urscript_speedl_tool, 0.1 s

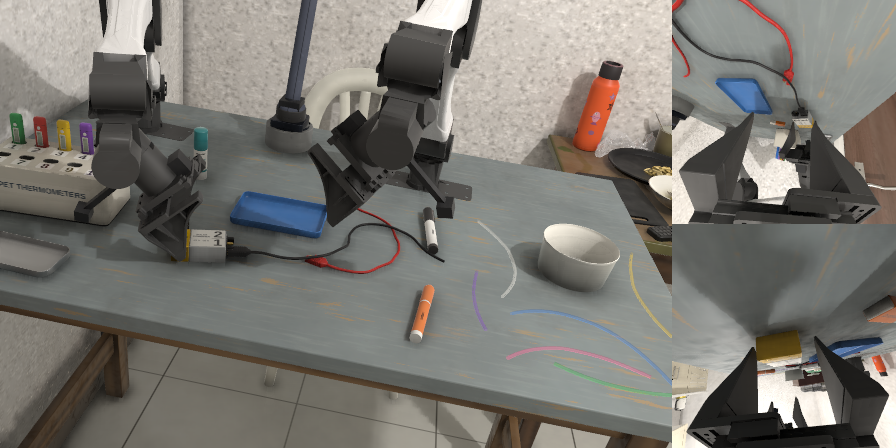R -174 530 813, 63 77 10, -14 -1 99, 75. L 70 436 796, -51 81 29, -44 4 -90, 75. Camera 550, 6 50 86, 99 -12 0

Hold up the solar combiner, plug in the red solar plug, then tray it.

speedl(in_tool([0.011, -0.010, 0.016, 0.04, 0.00, -0.01]), a=5) # right
rq_move(0) # right
speedl(in_tool([0.000, 0.000, 0.000, 0.00, 0.00, 0.00]), a=5) # left
rq_move(0) # left
